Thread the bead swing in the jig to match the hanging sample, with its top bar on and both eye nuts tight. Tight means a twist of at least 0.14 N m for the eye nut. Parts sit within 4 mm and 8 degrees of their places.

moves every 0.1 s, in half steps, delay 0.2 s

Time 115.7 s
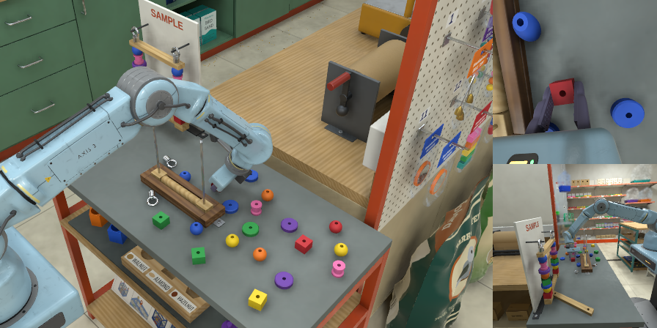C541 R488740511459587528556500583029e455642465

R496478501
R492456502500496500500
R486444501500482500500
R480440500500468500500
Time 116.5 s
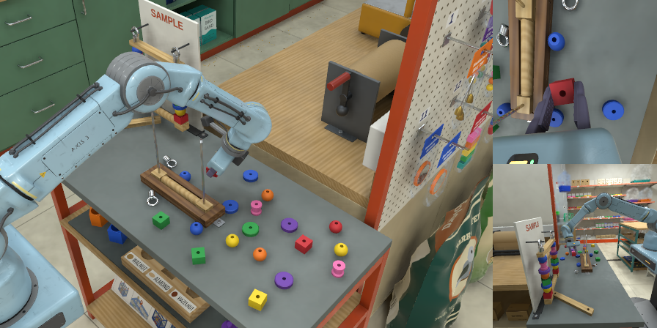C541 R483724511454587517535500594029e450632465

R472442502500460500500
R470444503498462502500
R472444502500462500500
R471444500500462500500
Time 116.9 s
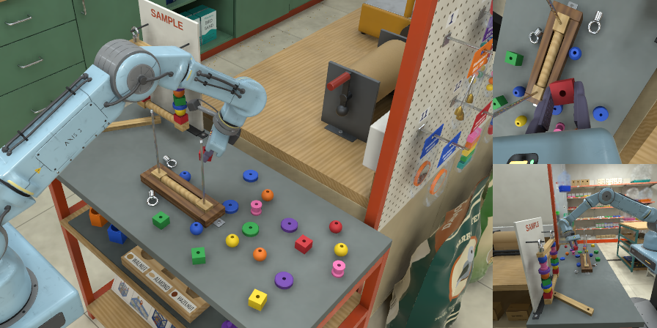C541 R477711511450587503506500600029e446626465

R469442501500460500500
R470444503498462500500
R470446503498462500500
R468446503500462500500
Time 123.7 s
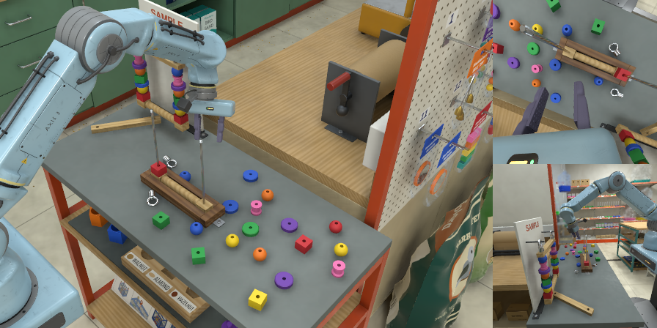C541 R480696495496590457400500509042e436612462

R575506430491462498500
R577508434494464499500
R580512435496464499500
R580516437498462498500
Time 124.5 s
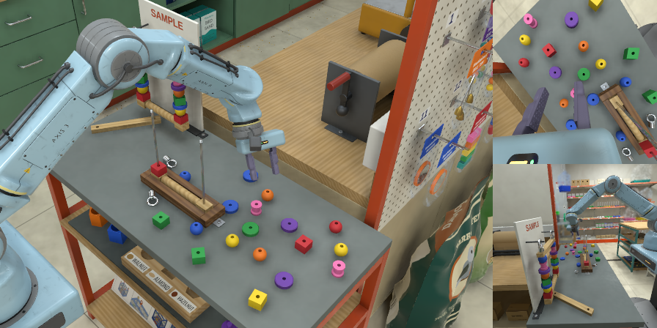C541 R514702467523587456411500454042e448613449

R559572460500464500500
R550580468500464498500
R540580477502466498500
R529568481502474500500
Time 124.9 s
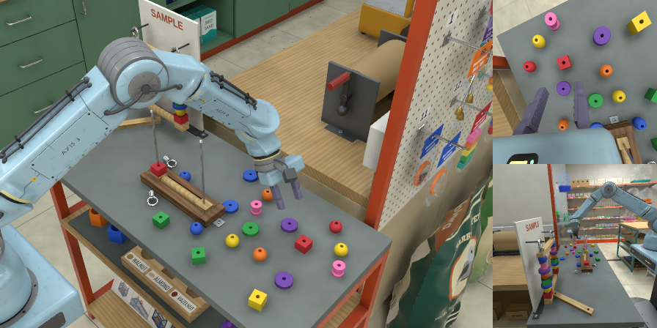C541 R528717458534586463428499431042e457620445

R519552485500484500500
R510532492
R506516499
hold
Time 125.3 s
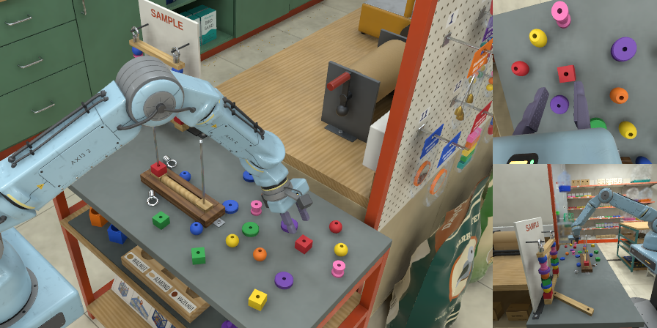C541 R532729455539587468438500422042e462626443

hold
hold
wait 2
R505516493500504500500
R510532488500510500500
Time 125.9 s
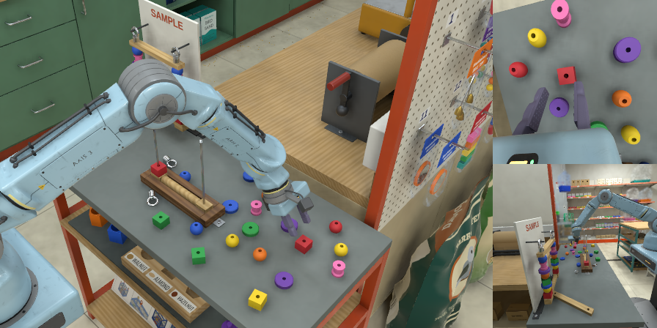C541 R533729455539586468437500422042e462627444

R511544485500510500500
R511544487500506500500
R510534492
R510522498500502500500
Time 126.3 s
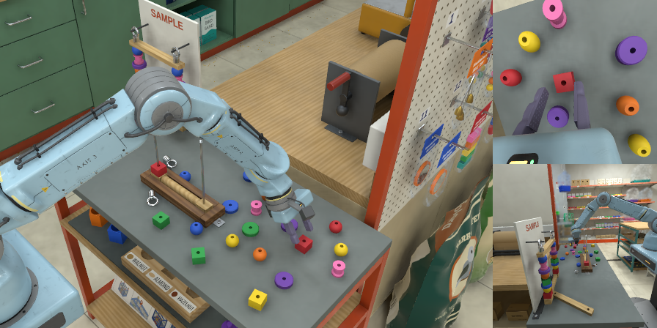C541 R534736453537587466433500426042e465634444

R504510499
hold
R500500500
hold
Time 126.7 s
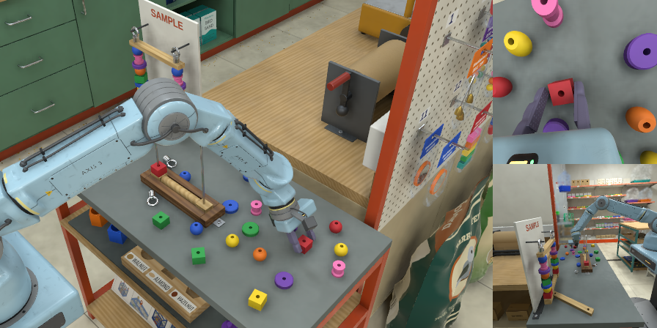C541 R536740452537587466432500427042e467637444

R500500500500500500460
R500500500500500500460
R500500500500500500460
R500500500500500500464
hold
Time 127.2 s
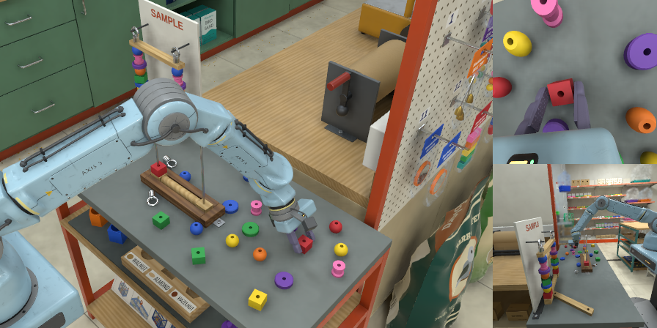C541 R536740452537587466432500427030e467637445

hold
R500496500
R495478503
R488456509500504500500
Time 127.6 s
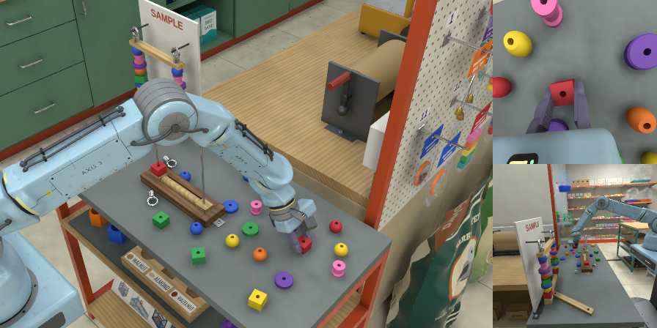C541 R536740452537587466432500427028e467637444

R478444513502518500500
R471442517500532500500
R466444520500538500500
R464444522500540500500
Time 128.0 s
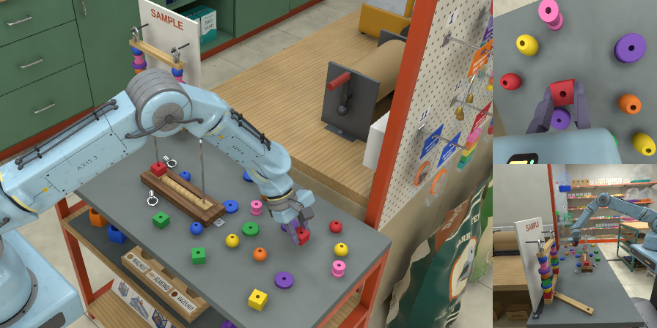C541 R533731454534587463426501433028e462629445

R462444521500540502500
R460446521500538502500
R460446523500538500500
R459448526498538500500
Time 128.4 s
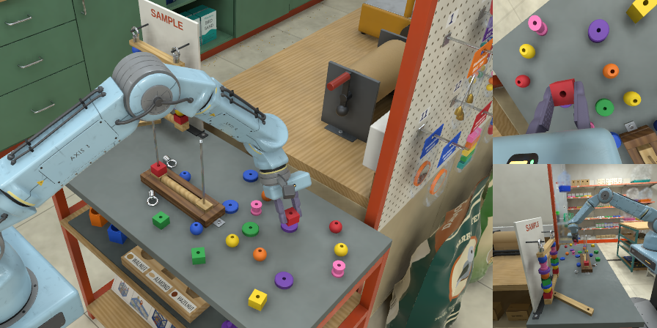C541 R525719458521587455410500457028e457624449

R459448526498540502500
R459448526500540500500
R457448526500538500500
R457448526500538500500
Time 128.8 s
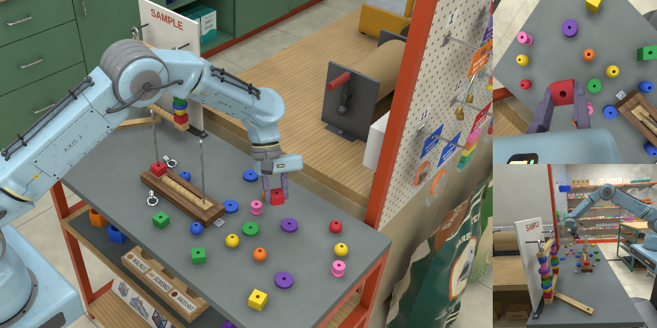C541 R516707464507587451401500486028e452620452

R455450528500540502500
R457452526500538502500
R455452528500538500500
R455452528500538500500
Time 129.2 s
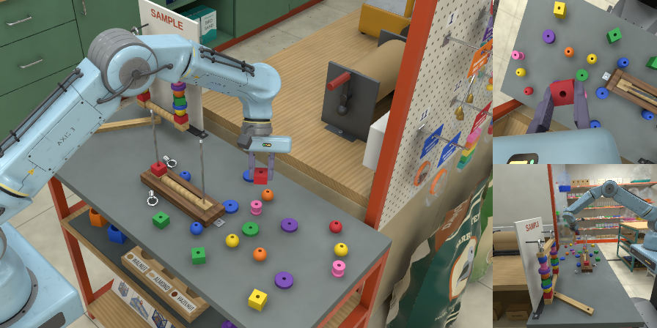C541 R506696470493587451401500515028e448616454

R455454528500538502500
R454454531500540502500
R452456533500538500500
R452462533498536500500
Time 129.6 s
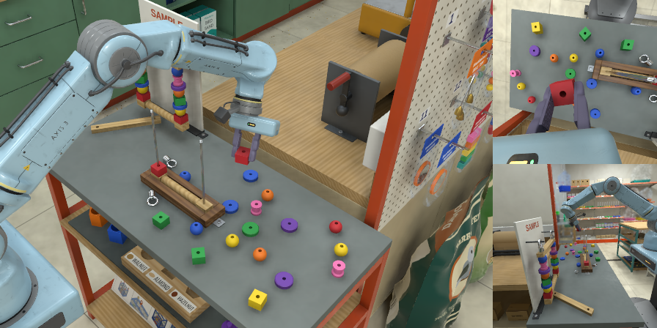C541 R496685476479587455410500543028e443612455

R454470531500532502500
R461482525500526502500
R473494518
R486500511500504500500
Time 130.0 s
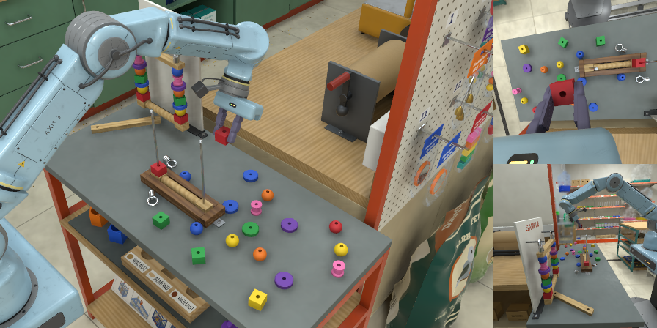C541 R486678483468587462424500565028e439609456

hold
hold
hold
hold
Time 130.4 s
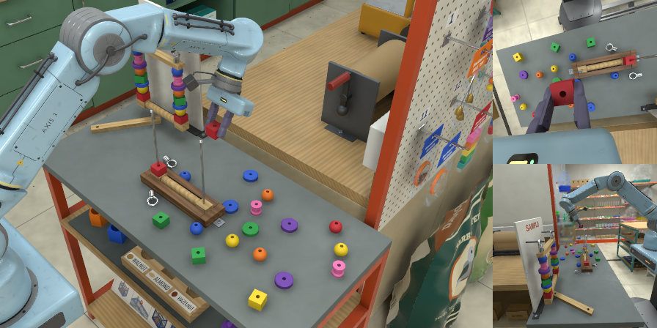C541 R483678485466587463426500568028e438609456

hold
R480502500
R461504500e481476490
R459506501
R471508500
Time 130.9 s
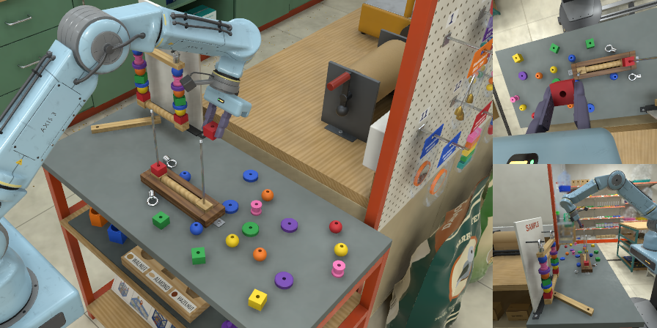C541 R479678485466587463426500567028e436606455

R484510502
R494510501
R500512500
R500514500
